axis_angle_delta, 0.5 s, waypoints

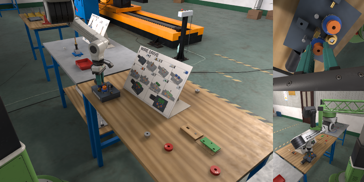R 553 33 83, 0 0 -100, -95 -32 0, 23. Base. Camera -229 -779 695, 70 48 -52, 57 -82 0

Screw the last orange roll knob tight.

position: 0.1 0.1 0.0; rotation: 0.81 0.58 0.02 0.5; gripper: 3.8
base: 0.0 0.0 0.0
